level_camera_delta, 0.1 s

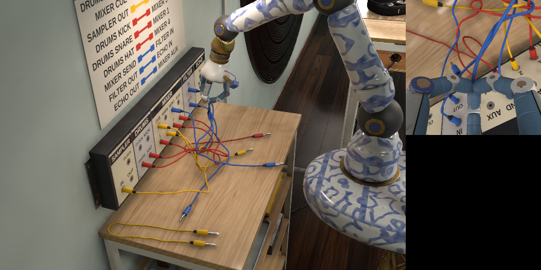R -19 708 1240, -25 97 2, -96 -25 -11, 1, tips 0 -9 134, 7 4 133, -6 5 134. Base. Camera 896, -3 56 83, 100 5 0

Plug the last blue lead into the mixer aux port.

R505472502500502500499t500510493i488494490m512492490 B500500500
